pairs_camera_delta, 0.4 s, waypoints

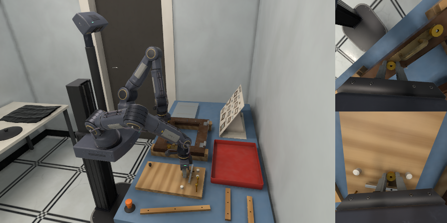R 94 352 1234, 6 89 45, -3 -45 89, 24. L -31 132 1558, 6 89 45, 85 -28 44, 24. Base. Camera 907, -5 -89 -45

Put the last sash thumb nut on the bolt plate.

R: position x=-1 y=-16 z=-6 rotation rx=+0.0 ry=+0.0 rz=-0.1 grip=-12 | L: position x=+0 y=-1 z=+0 rotation rx=+0.2 ry=+0.0 rz=+0.0 grip=-12 | base forward=+0 left=+0 turn_left=+0.0
